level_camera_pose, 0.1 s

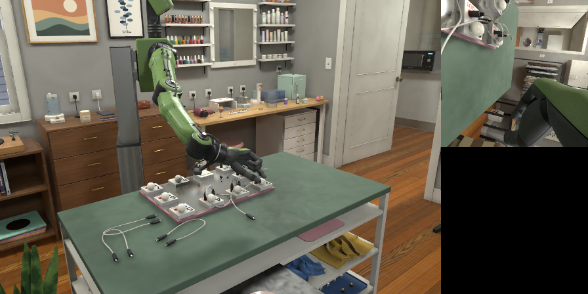R 117 420 1036, 74 53 -41, 50 -3 87, 12, tips 15 27 125, 16 66 125, 7 43 74, -10 40 66. Base. Camera 1415, -1 29 96, 100 2 0
R529605509574553459550497587012t500500500i500500500m500500500r500500500 B500500500

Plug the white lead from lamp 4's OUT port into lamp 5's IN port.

R525618511567559455559495581012i500499500
